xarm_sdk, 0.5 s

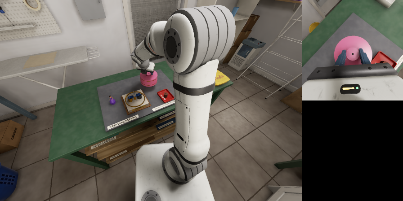R 613 117 159, 50 -22 -84, -40 -92 1, 41. Camera -1 144 603, 62 -5 -78, -7 -100 0
arm.set_servo_cartesian([613.4, 116.9, 159.2, 179.6, -33.1, -23.1])
arm.set_gripper_position(317)

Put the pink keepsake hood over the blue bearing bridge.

arm.set_servo_cartesian([519.8, 188.1, 207.5, 179.9, -32.8, -12.2])
arm.set_gripper_position(271)
